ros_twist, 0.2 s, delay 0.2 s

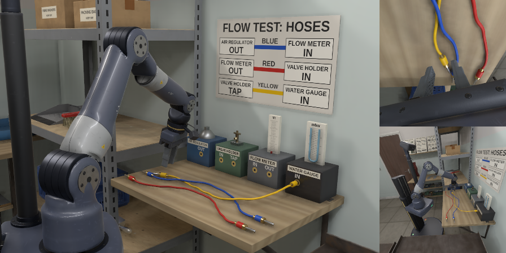R 379 379 920, -19 17 -97, -68 -74 1, 34. Base. Camera 82 -961 1345, 26 94 -21, 96 -27 1

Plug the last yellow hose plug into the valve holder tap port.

twist: {linear: {x: 0.000, y: -0.001, z: -0.002}, angular: {x: -0.01, y: 0.00, z: 0.02}}
gripper: {position: 0.034}
cmd_vel: {linear: {x: 0.000, y: 0.000}, angular: {z: 0.00}}
